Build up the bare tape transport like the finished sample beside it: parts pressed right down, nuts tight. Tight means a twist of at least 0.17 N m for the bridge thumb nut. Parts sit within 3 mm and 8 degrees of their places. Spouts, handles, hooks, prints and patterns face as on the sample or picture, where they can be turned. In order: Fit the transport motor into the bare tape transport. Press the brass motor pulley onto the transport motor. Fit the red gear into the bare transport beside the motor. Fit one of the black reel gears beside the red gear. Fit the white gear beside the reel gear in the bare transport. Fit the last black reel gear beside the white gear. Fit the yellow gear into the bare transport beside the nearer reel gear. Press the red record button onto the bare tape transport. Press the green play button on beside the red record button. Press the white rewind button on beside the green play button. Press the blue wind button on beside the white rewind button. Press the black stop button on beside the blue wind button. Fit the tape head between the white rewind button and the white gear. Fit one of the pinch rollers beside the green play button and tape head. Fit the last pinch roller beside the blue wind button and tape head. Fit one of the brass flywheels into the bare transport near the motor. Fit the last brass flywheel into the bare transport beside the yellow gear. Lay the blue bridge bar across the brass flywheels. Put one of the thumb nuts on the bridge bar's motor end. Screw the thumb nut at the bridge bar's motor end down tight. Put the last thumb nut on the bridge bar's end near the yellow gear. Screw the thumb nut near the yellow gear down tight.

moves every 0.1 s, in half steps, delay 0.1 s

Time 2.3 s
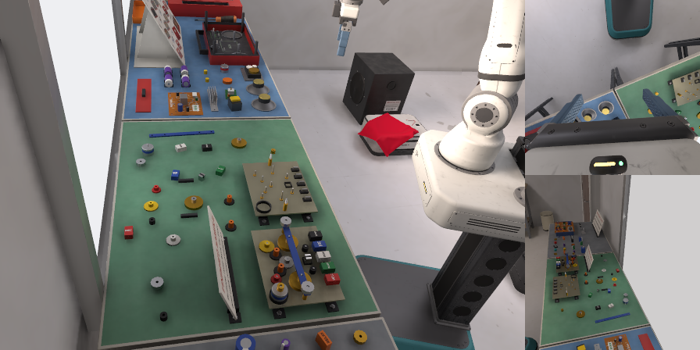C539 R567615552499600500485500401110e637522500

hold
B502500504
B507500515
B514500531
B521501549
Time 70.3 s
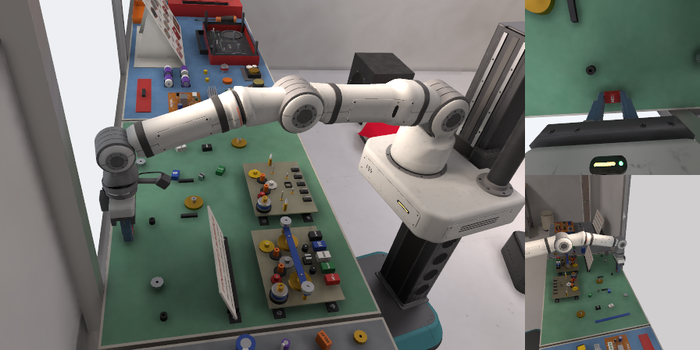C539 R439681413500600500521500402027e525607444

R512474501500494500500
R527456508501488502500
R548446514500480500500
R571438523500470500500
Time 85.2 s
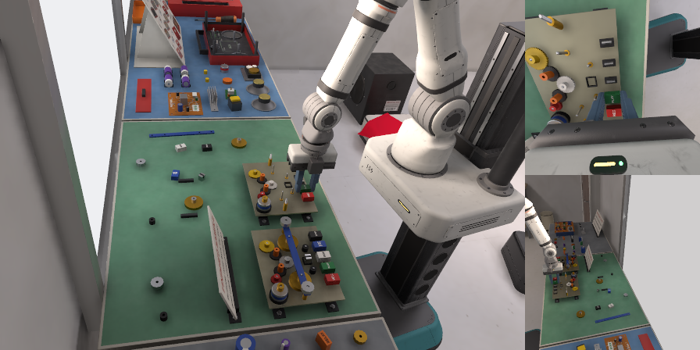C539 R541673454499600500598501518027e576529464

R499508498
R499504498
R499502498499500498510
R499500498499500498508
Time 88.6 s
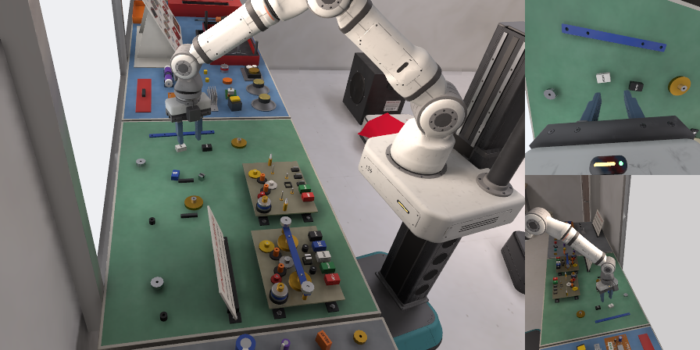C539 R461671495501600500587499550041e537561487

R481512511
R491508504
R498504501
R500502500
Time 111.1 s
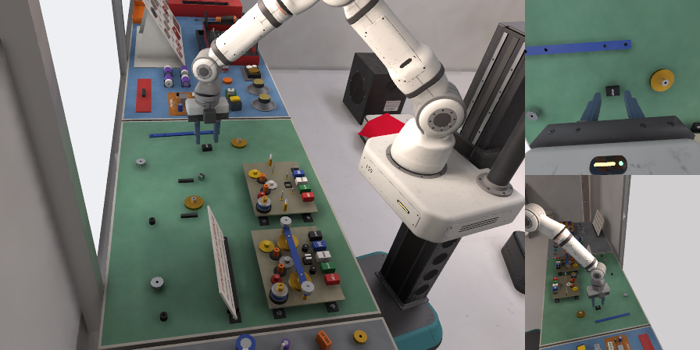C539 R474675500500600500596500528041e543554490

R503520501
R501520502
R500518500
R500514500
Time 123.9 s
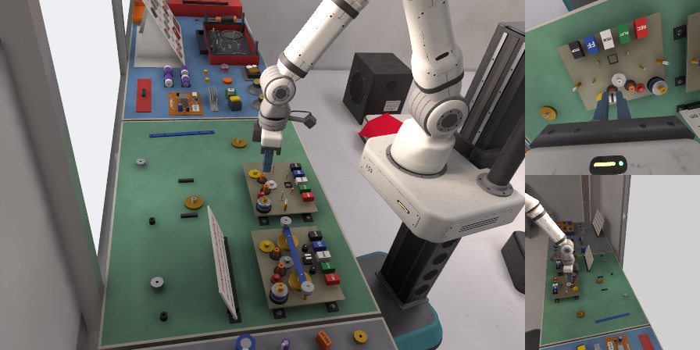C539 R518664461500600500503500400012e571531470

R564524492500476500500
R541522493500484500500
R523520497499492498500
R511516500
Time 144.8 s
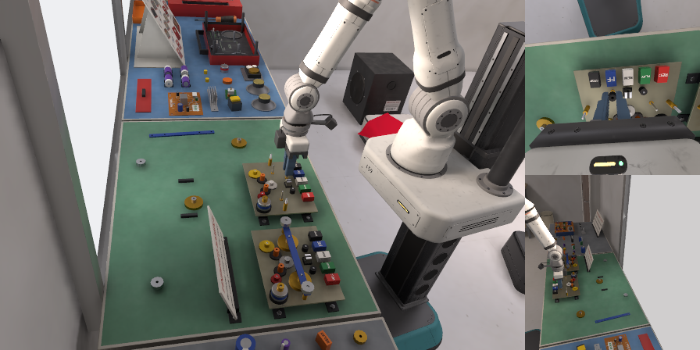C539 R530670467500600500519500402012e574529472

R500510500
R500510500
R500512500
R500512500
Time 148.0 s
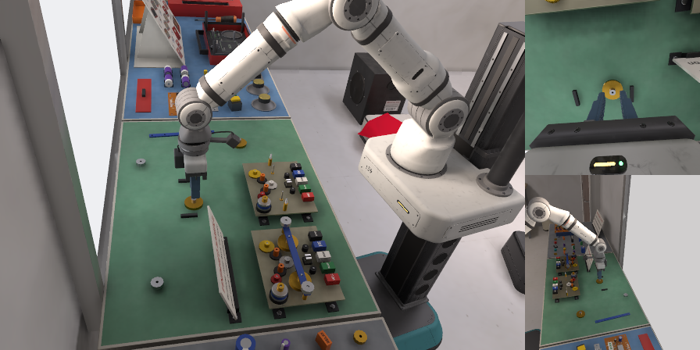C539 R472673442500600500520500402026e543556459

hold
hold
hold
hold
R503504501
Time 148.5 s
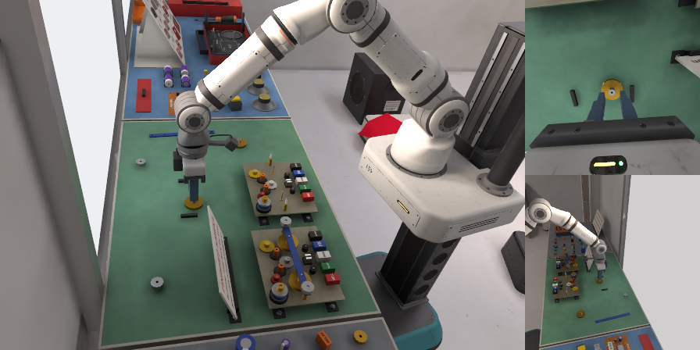C539 R471674442500600500520500402026e542557459

R503510501
R501516502
R500518500
R500516500
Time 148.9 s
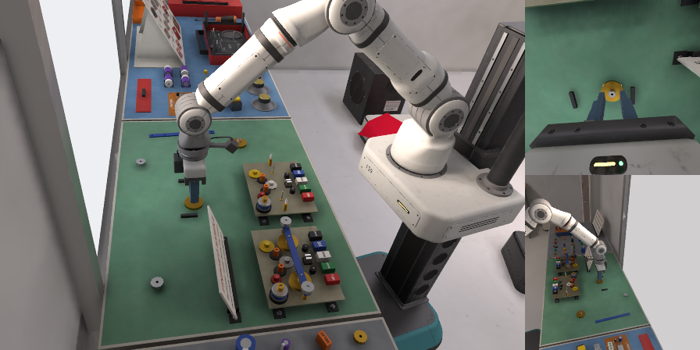C539 R472676442500600500520500402026e542558459

R502514499
R500510500
R500506500
hold
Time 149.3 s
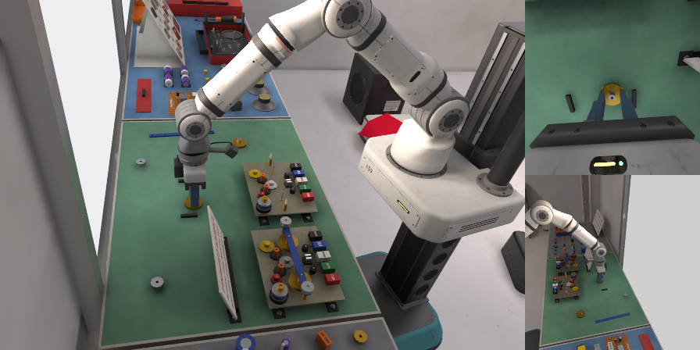C539 R472679442500600500519500402026e540560458

hold
R500500500500500500474
hold
hold
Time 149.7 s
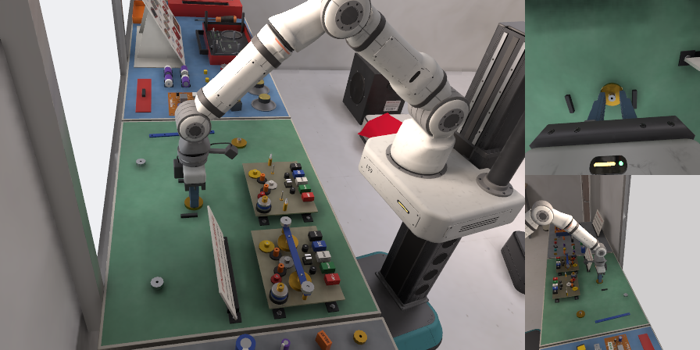C539 R472680442500600500519500402020e540560458

hold
hold
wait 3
R504488500
R512476501
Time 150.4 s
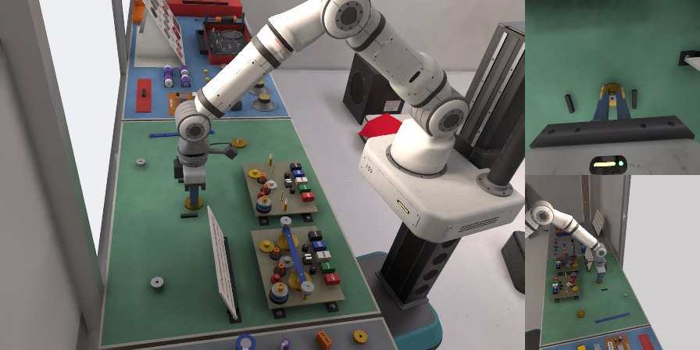C539 R472679442500600500519500402012e540560458

R525460502
R540448502
R560440502
R578442503
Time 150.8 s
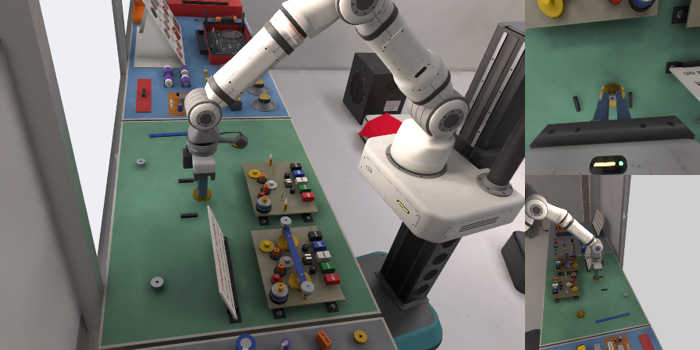C539 R478670442500600500519500402012e546553459

R592454506
R598468505
R598482505
R598494505
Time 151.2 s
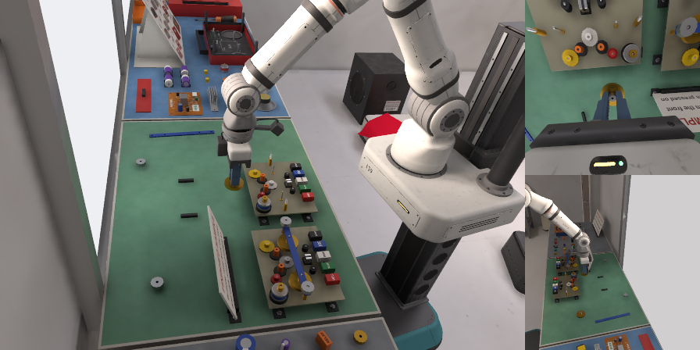C539 R498661443499600500519500402012e561539461

R596498506
R592500506
R576502504
R558504503
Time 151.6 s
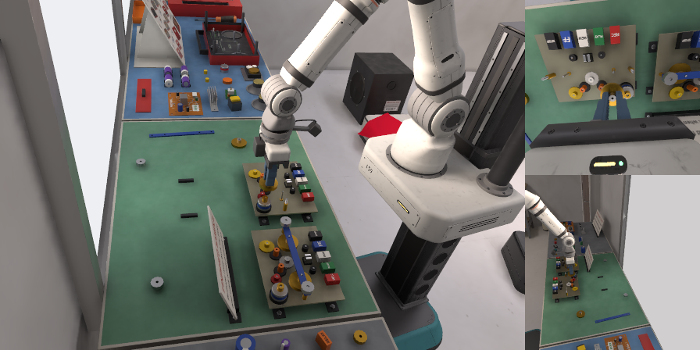C539 R516661444500600500519500402012e573531463

R538510501
R522512501
R509512500
R502508499
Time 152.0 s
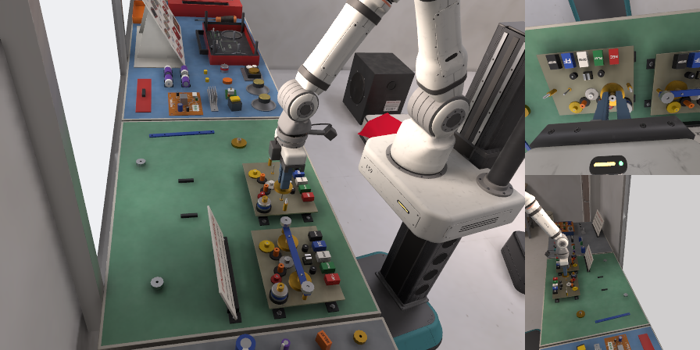C539 R526664445500600500519500402012e577529463

R500504500
hold
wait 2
R500500500
R500502500
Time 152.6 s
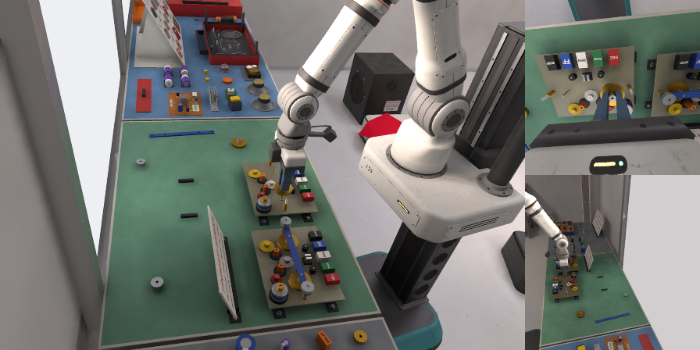C539 R526665445500600500519500402012e576529463

R500506500
R500508500
R500510500
R500510500
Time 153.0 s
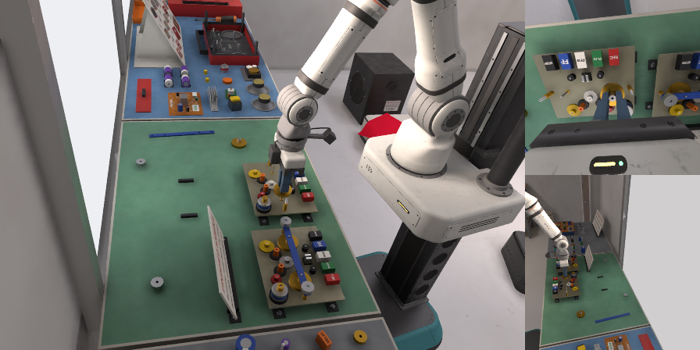C539 R526666445500600500519500402012e575530462

R500510500
R500508500
R500508500
R500508500
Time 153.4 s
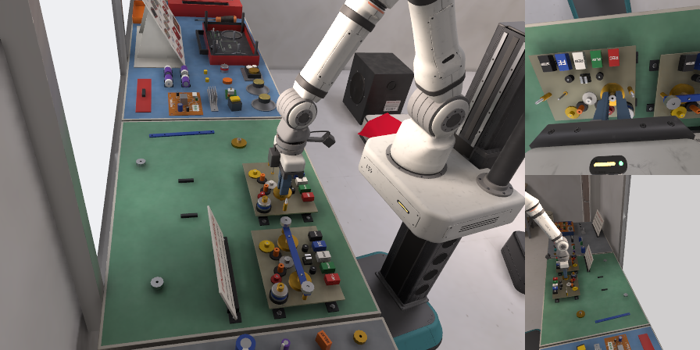C539 R526668445500600500519500402012e574531462

R500510500
R500510500
R500508500
R500508500
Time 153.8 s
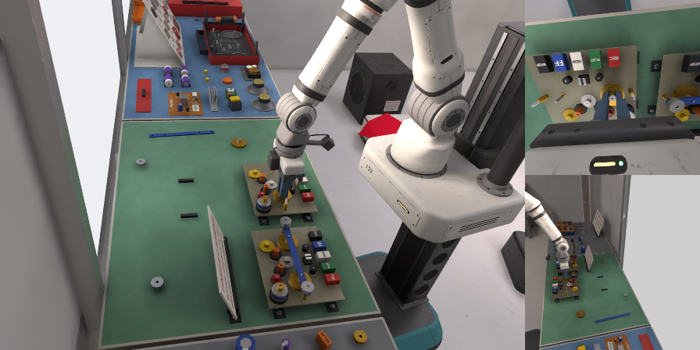C539 R526671445500600500519500402012e572532461

R500508500
R500510500
R500508500498500501510
R500504500498500501508
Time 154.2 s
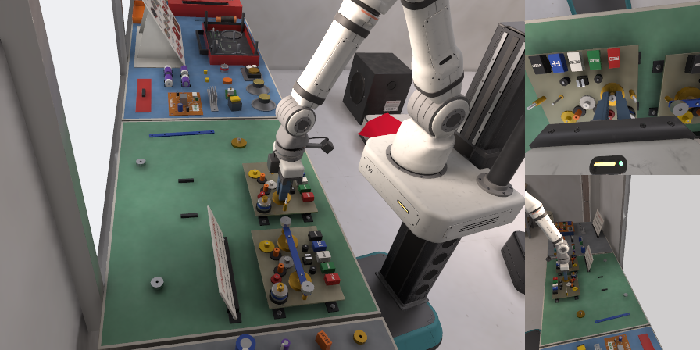C539 R526673445500600500520500402012e570533461

hold
hold
hold
hold
hold
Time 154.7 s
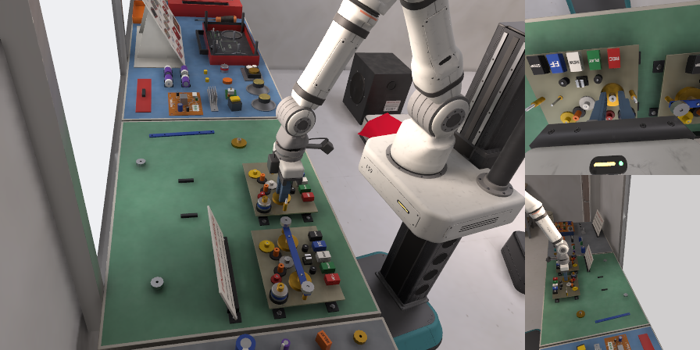C539 R526673445500600499519500402020e570533461

hold
R501488502
R501478502
R500466504
R496462511502500499506
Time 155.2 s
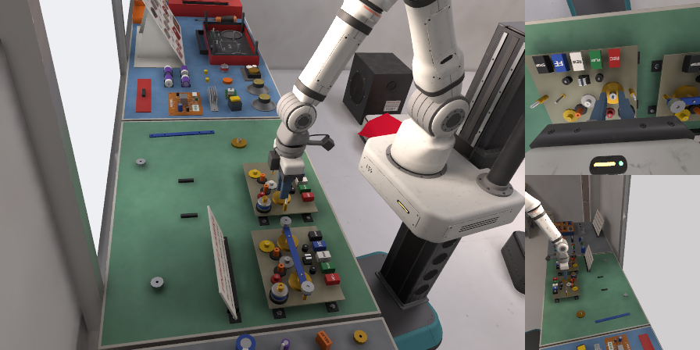C539 R526670445500600499519499402020e572532461

R489466524
R482476543
R472486565
R465496581
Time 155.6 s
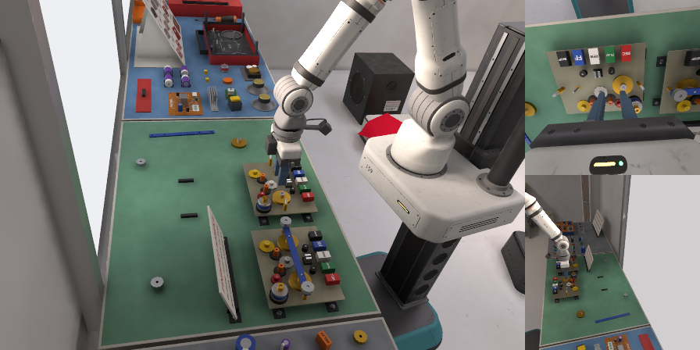C539 R523663452500600500520500402026e576529466

R460506589
R458510595500500500500
R459512596
R459514596
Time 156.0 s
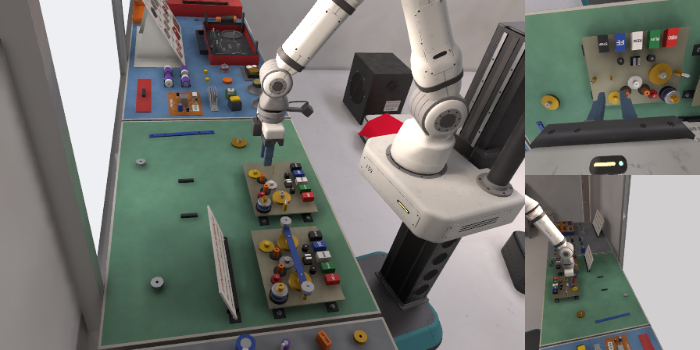C539 R514665472500600500519500402026e571531474

R457516595
R457518595
R458518595
R461518591
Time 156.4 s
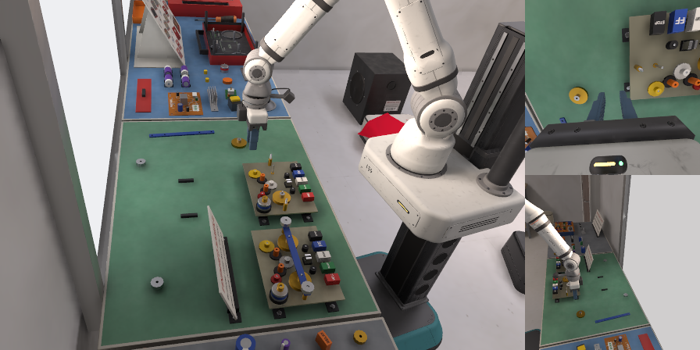C539 R505668493500600500520500402026e563536484

R466518578
R473518562
R483514540
R491512524
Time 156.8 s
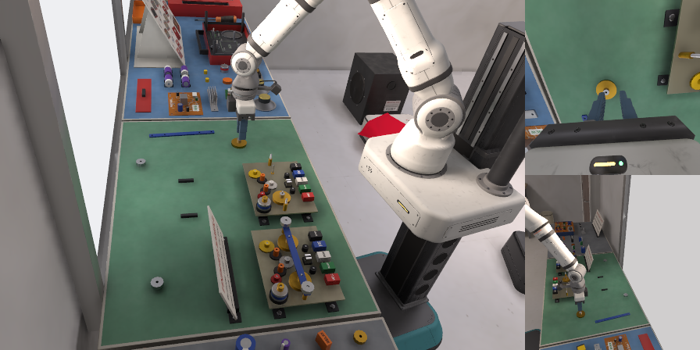C539 R498672509500600500519500402026e557542493

R496508511
R499506503
hold
hold
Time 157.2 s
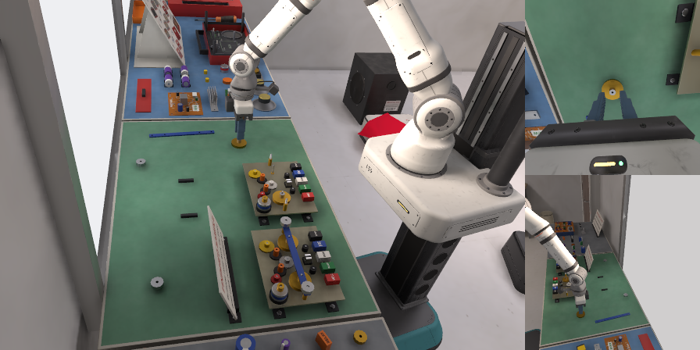C539 R497674511500600500519500402026e555544495

hold
R502504499
R502510499498500501500
R502514499
R500518500
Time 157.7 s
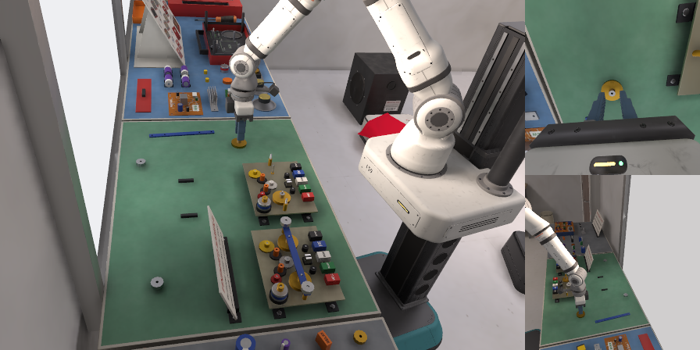C539 R497675511500600500520500402026e554544495

R500518500
R500516500
R500510500
R500506500
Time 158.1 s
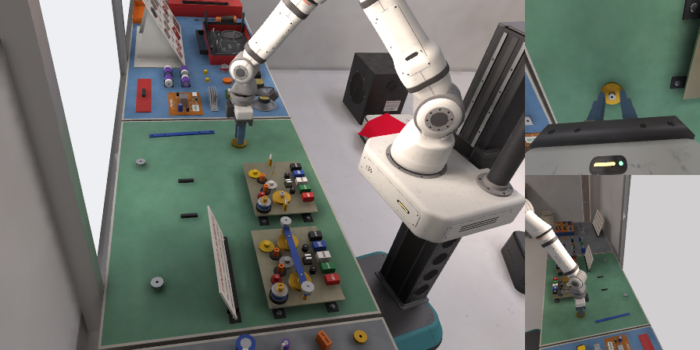C539 R497679511500600500519500402026e552546496

hold
hold
R502498499500500500474
hold
R500500500
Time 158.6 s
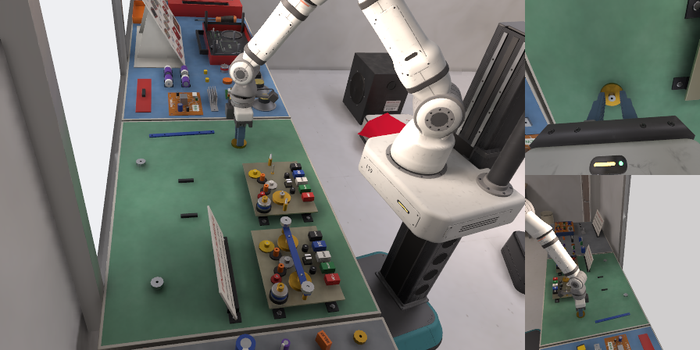C539 R497679511500600500519500402026e552546496

hold
hold
hold
hold
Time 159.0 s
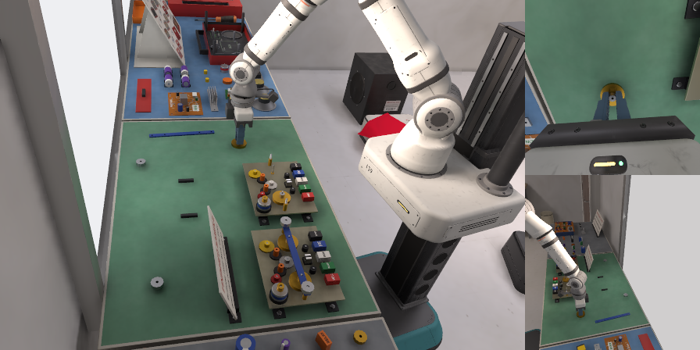C539 R497679511500600500519500402011e552546496

hold
R503488497
R505476491
R514460477
R523448462
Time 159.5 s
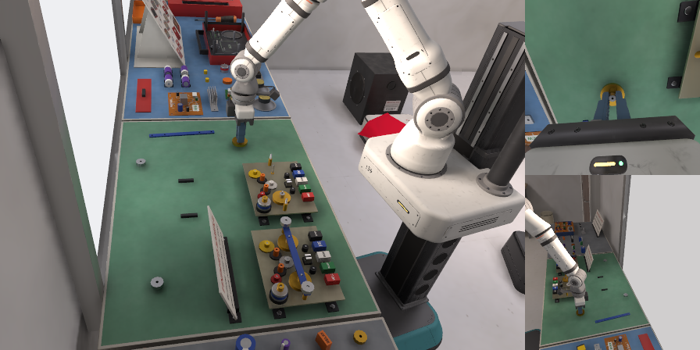C539 R498676509500600500519500402011e553545495

R534440444
R543440429
R549452417
R550464415
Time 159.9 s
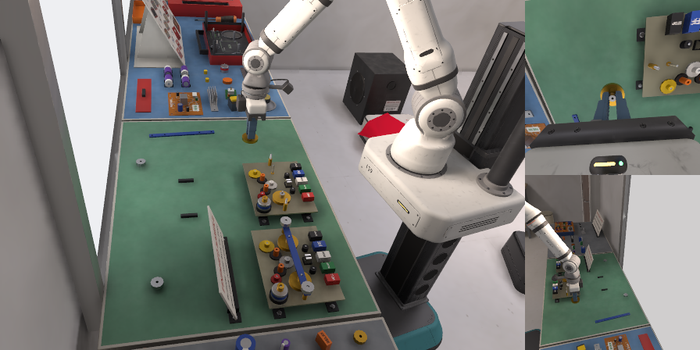C539 R506664496499600500519500402011e564535488

R550480415
R549492417
R541500430
R532502444
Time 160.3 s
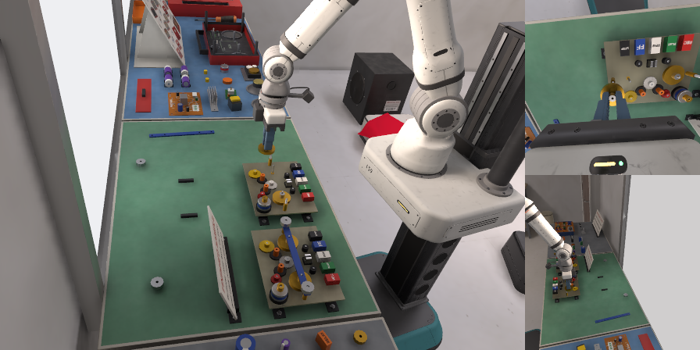C539 R517660478499600500520500402011e575529479

R522508464
R513514479
R505518491
R501516497
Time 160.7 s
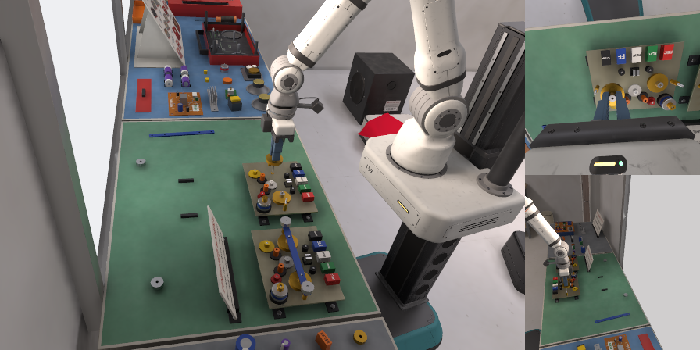C539 R521663471500600499519499402011e576528475

R500508500
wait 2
R500500500
R501502502
R501506502
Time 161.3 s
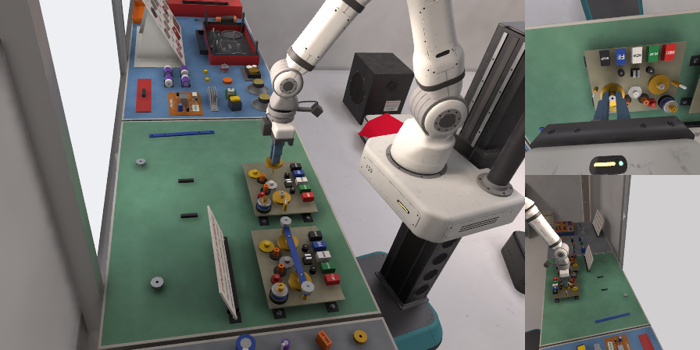C539 R521664470500600499519499402011e574529475

R501508502
R500508500
R500508500
R500510500
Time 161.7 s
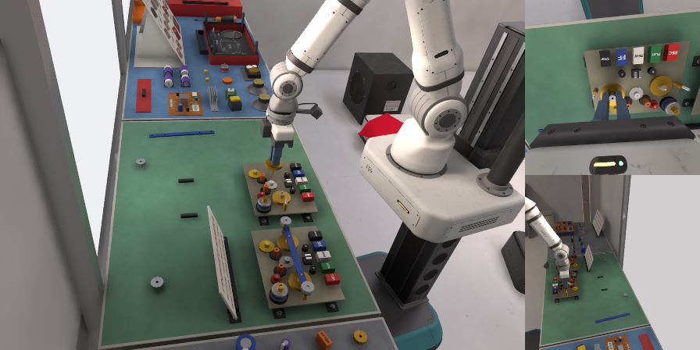C539 R521666471500600499519499402011e573530475

R500510500
R500508500
R500508500
R500510500
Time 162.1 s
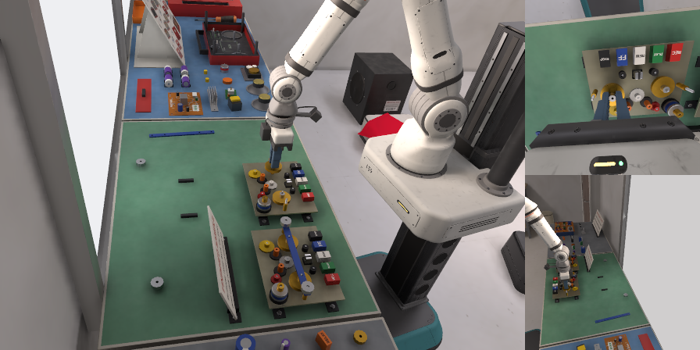C539 R521668471500600499519499402011e571531475

R500510500
R500508500
R500508500
R500510500
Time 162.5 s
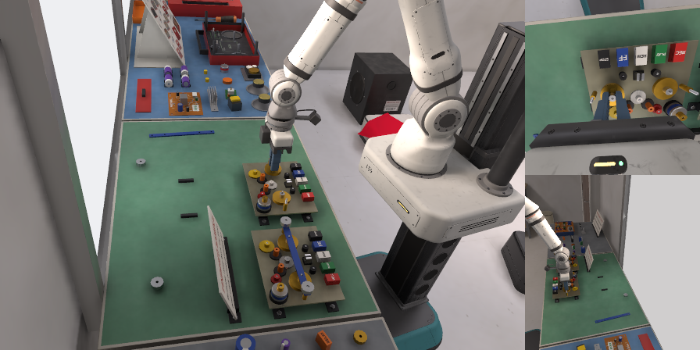C539 R521671471500600499519499402011e569532474

R500510500
R500508500502500499510
R500504500502500499509
R500504500500500500500
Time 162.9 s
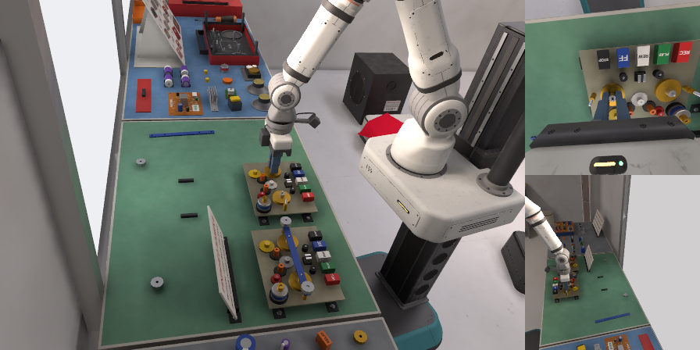C539 R521672471500600500519500402011e567533474

hold
hold
hold
hold
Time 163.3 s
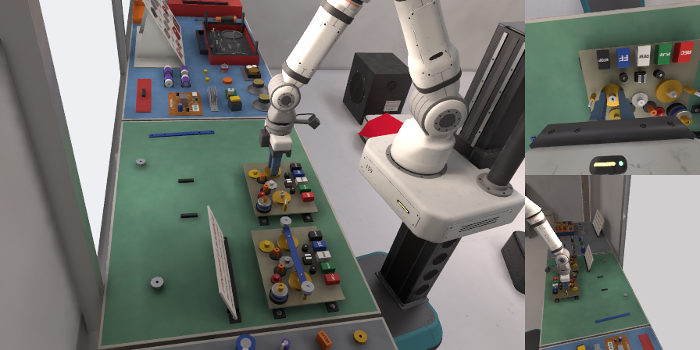C539 R521673471500600500519500402020e567533474

hold
R500490500
R500478500
R501464502
R499456503
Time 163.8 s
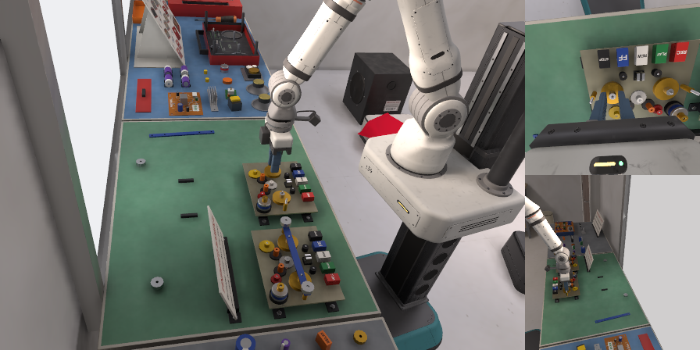C539 R521670471500600500519500402020e569532474

R489456509
R477464517500500500507
R456482530
R438498542500498500500
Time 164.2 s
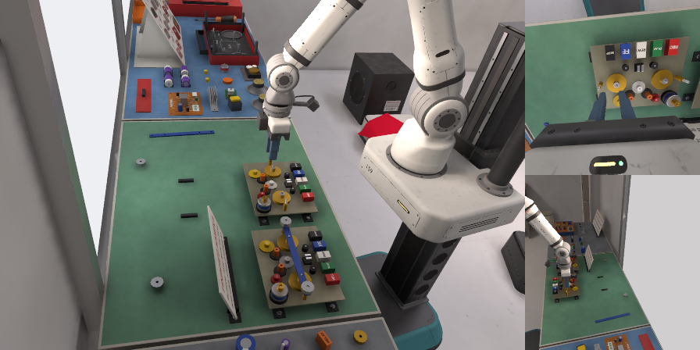C539 R517661473499600500519500402027e575529476

R421508554
R415512559500498500500
R412516563500498500500
R412518563500496500500
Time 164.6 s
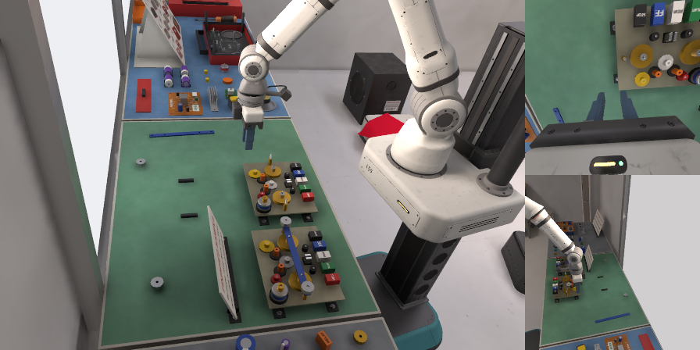C539 R500663485500600499521499402027e565535481

R411520561
R411522561501498502500
R412522563501498502500
R412522563
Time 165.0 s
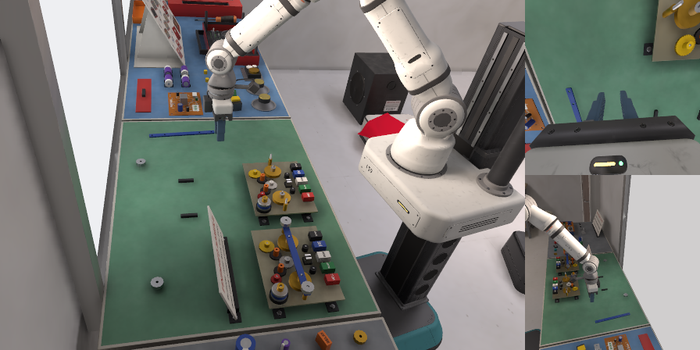C539 R480668499500600499523499403027e551546488

R411522561501498502500
R415522559
R427520552501498502500
R440518542501498502500
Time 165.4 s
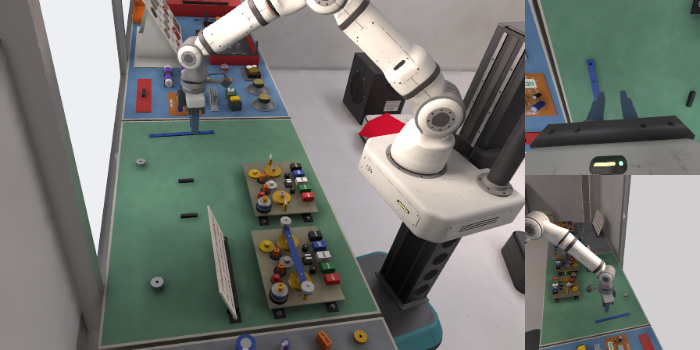C539 R464672510500600499524499403027e539560495

R458516529
R477514517500498500500
R490508507
R496504502
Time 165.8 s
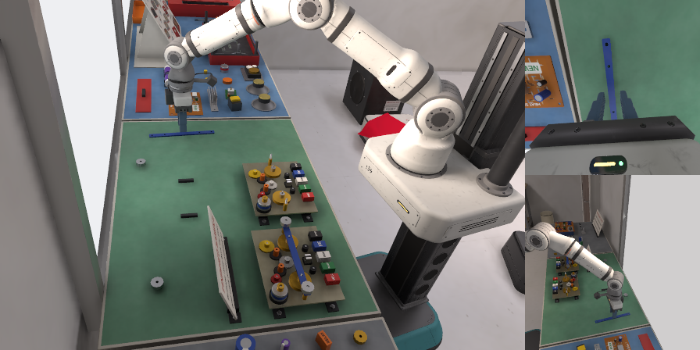C539 R454676517500600499526499403027e533571498

hold
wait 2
R502500499
R502504499
R503508501
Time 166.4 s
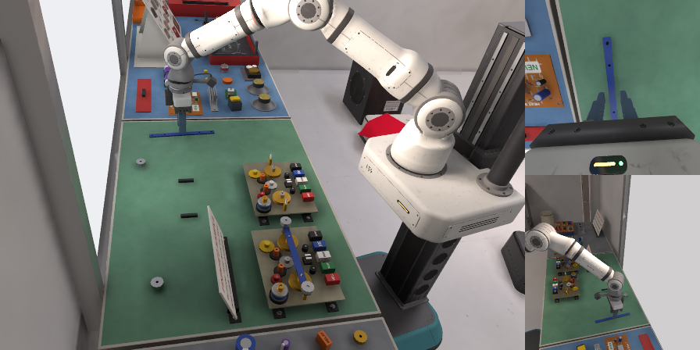C539 R454677517500600499526499403027e533572498

R501510502
R501510502
R500510500
R502508499
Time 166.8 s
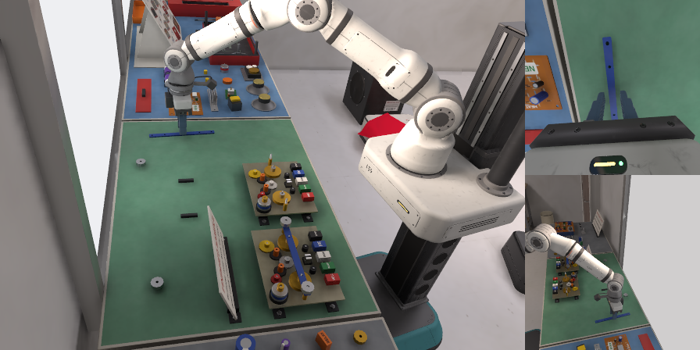C539 R454678517500600499526499403027e532573499

R500508500
R500508500
R500510500
R500510500
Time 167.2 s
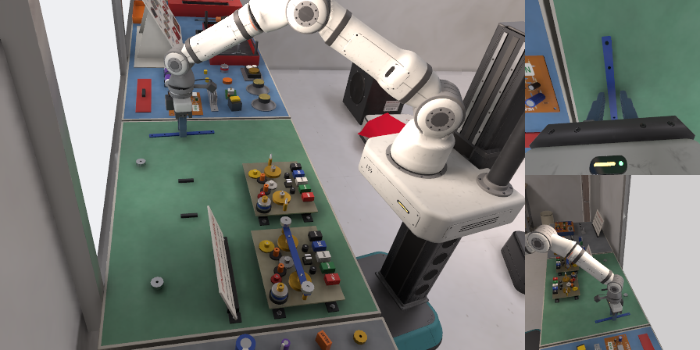C539 R454681517500600499526499403027e532574499

R500510500
R500508500
R500500500500500500473
hold
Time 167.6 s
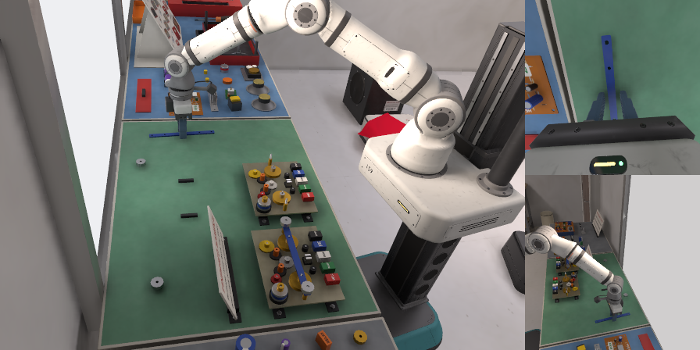C539 R454682517500600500526500403027e531575499

hold
hold
hold
hold
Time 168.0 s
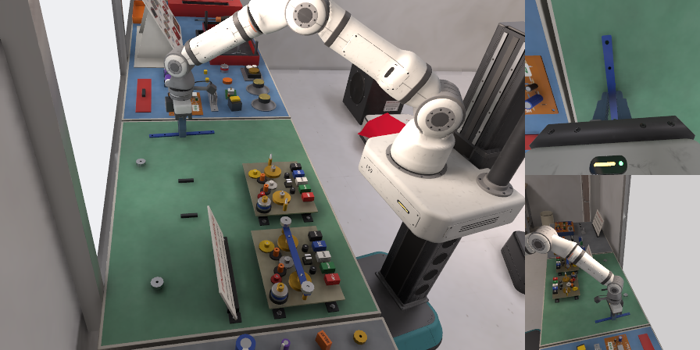C539 R454682517500600500526500403013e531575499

R503488497500498500500
R508476492500496500500
R519458483500488500500
R534446472500480500500
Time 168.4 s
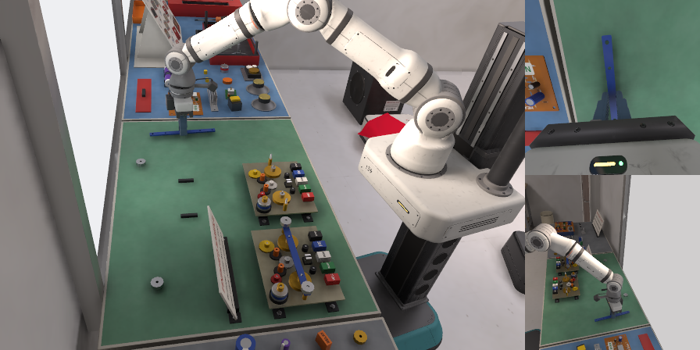C539 R455679516500600500528500404012e532572498

R549438457500470500500
R564438446500460500500
R573444438499454498500
R578456433499452498500
